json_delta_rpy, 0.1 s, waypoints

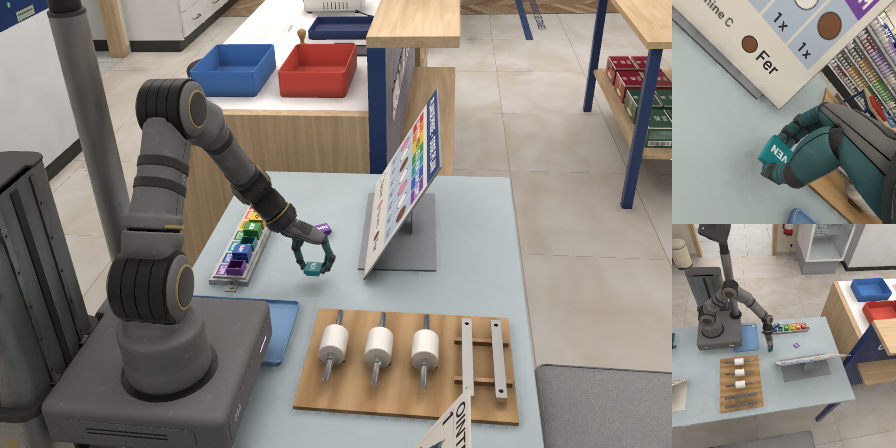R 213 382 886, 0 0 -100, 100 -2 0, 28, tips 13 19 104, 17 60 105, 4 60 105. Base. Camera 476 -760 1682, -16 84 -51, 99 15 -5

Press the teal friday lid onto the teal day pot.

{"arm": {"position": {"x": -11.4, "y": 8.4, "z": 110.0}, "rotation": {"roll": -0.5, "pitch": 0.0, "yaw": 0.1}, "grip": 0.16, "thumb": {"thumb_x": 2.8, "thumb_y": 27.6, "thumb_z": -10.1}, "index": {"index_x": -0.3, "index_y": -19.7, "index_z": -6.0}, "middle": {"middle_x": 0.3, "middle_y": -10.4, "middle_z": -3.2}}, "base": {"forward": 1.0, "left": 0.0, "turn_left": 0.0}}
